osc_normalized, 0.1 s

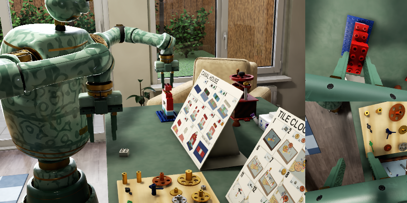R 421 -319 210, -2 0 -100, 86 50 -1, 48. L 348 478 160, -1 1 -100, 88 48 -1, 30. Base. Camera 870 -1111 560, -34 90 -27, 94 34 -4

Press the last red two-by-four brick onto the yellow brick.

[0.000, 0.000, 0.000, 0.000, 0.000, 0.000, 0.12, -0.001, 0.000, -0.014, -0.007, -0.004, 0.000, 1.00, 0.000, 0.000, 0.000]
